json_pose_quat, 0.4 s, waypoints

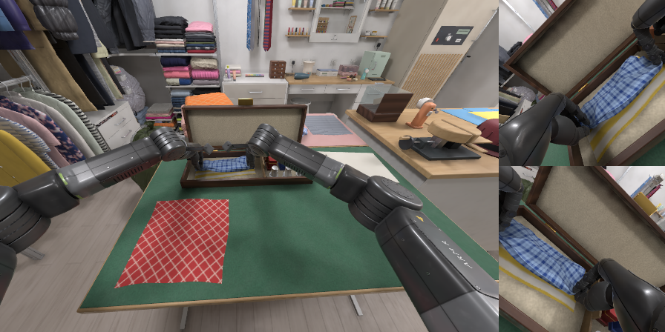R 691 -40 848, 11 0 -99, 99 11 11, 0, tips 14 40 125, 24 48 125, 6 52 125, -10 43 56, -22 42 51. L 683 166 849, 12 0 -99, -99 11 -12, 0, tips 15 -39 125, 23 -52 126, 2 -47 125, -10 -43 56, -22 -42 51. Base. Head -3 30. Camera 172 -4 1270, 77 -4 -64, -5 -100 1
{"right": {"position": [0.691, -0.040, 0.848], "rotation": [0.043, 0.666, 0.743, 0.038], "gripper": 0.000, "thumb": [0.014, 0.040, 0.125], "index": [0.024, 0.048, 0.125], "middle": [0.006, 0.052, 0.125], "ring": [-0.010, 0.043, 0.056], "little": [-0.022, 0.042, 0.051]}, "left": {"position": [0.683, 0.166, 0.849], "rotation": [0.047, -0.668, 0.742, -0.040], "gripper": 0.000, "thumb": [0.015, -0.039, 0.125], "index": [0.023, -0.052, 0.126], "middle": [0.002, -0.047, 0.125], "ring": [-0.010, -0.043, 0.056], "little": [-0.022, -0.042, 0.051]}, "base": [0.000, 0.000, 0.000], "head": [-0.051, 0.524]}

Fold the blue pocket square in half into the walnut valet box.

{"right": {"position": [0.683, -0.040, 0.838], "rotation": [0.033, 0.667, 0.744, 0.027], "thumb": [0.017, 0.063, 0.116], "index": [0.020, 0.037, 0.120], "middle": [0.005, 0.043, 0.120], "little": [-0.021, 0.042, 0.051]}, "left": {"position": [0.672, 0.166, 0.837], "rotation": [0.036, -0.668, 0.742, -0.030], "thumb": [0.017, -0.062, 0.115], "index": [0.021, -0.041, 0.121], "middle": [0.005, -0.038, 0.119], "little": [-0.021, -0.042, 0.051]}}
